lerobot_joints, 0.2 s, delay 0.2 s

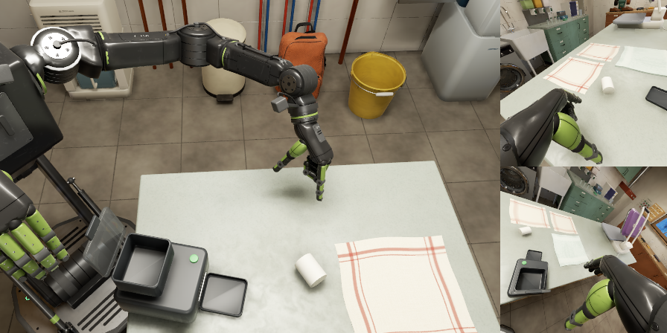R joints 135 26 -89 99 -83 93 -106, 424 -45 1241, 0 0 -100, 100 0 0, 96, tips 15 -12 123, 21 106 124, 4 106 125, -13 107 122, -28 104 102. L joints 57 65 -42 72 96 -64 10, 564 420 967, -1 -49 -87, -100 -5 4, 72, tips 15 12 123, 16 -105 124, 6 -44 74, -10 -40 66, -22 -39 60. Torso joints 396. Camera 808 -54 1767, -36 44 -82, 76 65 2
{"right_j1.pos": 134.7, "right_j2.pos": 25.6, "right_j3.pos": -88.9, "right_j4.pos": 99.3, "right_j5.pos": -82.5, "right_j6.pos": 93.2, "right_j7.pos": -105.9, "right_grip.pos": 100, "right_thumb_x.pos": 14.9, "right_thumb_y.pos": -12.0, "right_thumb_z.pos": 123.1, "right_index_x.pos": 21.1, "right_index_y.pos": 105.6, "right_index_z.pos": 124.2, "right_middle_x.pos": 3.9, "right_middle_y.pos": 106.3, "right_middle_z.pos": 125.3, "right_ring_x.pos": -12.6, "right_ring_y.pos": 106.7, "right_ring_z.pos": 121.6, "right_little_x.pos": -28.2, "right_little_y.pos": 104.3, "right_little_z.pos": 102.2, "left_j1.pos": 56.6, "left_j2.pos": 64.8, "left_j3.pos": -42.3, "left_j4.pos": 71.8, "left_j5.pos": 95.7, "left_j6.pos": -64.0, "left_j7.pos": 9.7, "left_grip.pos": 75, "left_thumb_x.pos": 15.1, "left_thumb_y.pos": 12.3, "left_thumb_z.pos": 123.0, "left_index_x.pos": 15.6, "left_index_y.pos": -105.5, "left_index_z.pos": 123.8, "left_middle_x.pos": 6.1, "left_middle_y.pos": -43.6, "left_middle_z.pos": 74.4, "left_ring_x.pos": -10.0, "left_ring_y.pos": -39.8, "left_ring_z.pos": 66.1, "left_little_x.pos": -21.5, "left_little_y.pos": -39.1, "left_little_z.pos": 59.7, "t1.pos": 395.9}

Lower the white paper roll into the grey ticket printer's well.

{"right_j1.pos": 134.8, "right_j2.pos": 25.5, "right_j3.pos": -88.9, "right_j4.pos": 99.4, "right_j5.pos": -82.4, "right_j6.pos": 93.2, "right_j7.pos": -105.8, "right_grip.pos": 100, "right_thumb_x.pos": 14.9, "right_thumb_y.pos": -12.0, "right_thumb_z.pos": 123.1, "right_index_x.pos": 21.1, "right_index_y.pos": 105.6, "right_index_z.pos": 124.3, "right_middle_x.pos": 3.9, "right_middle_y.pos": 106.3, "right_middle_z.pos": 125.3, "right_ring_x.pos": -12.6, "right_ring_y.pos": 106.7, "right_ring_z.pos": 121.6, "right_little_x.pos": -28.2, "right_little_y.pos": 104.3, "right_little_z.pos": 102.2, "left_j1.pos": 72.5, "left_j2.pos": 51.1, "left_j3.pos": -62.8, "left_j4.pos": 60.3, "left_j5.pos": 93.1, "left_j6.pos": -60.5, "left_j7.pos": 3.3, "left_grip.pos": 75, "left_thumb_x.pos": 15.0, "left_thumb_y.pos": 12.0, "left_thumb_z.pos": 123.1, "left_index_x.pos": 15.8, "left_index_y.pos": -105.6, "left_index_z.pos": 124.2, "left_middle_x.pos": 6.1, "left_middle_y.pos": -43.6, "left_middle_z.pos": 74.2, "left_ring_x.pos": -10.0, "left_ring_y.pos": -39.9, "left_ring_z.pos": 66.0, "left_little_x.pos": -21.5, "left_little_y.pos": -39.3, "left_little_z.pos": 59.9, "t1.pos": 395.9}
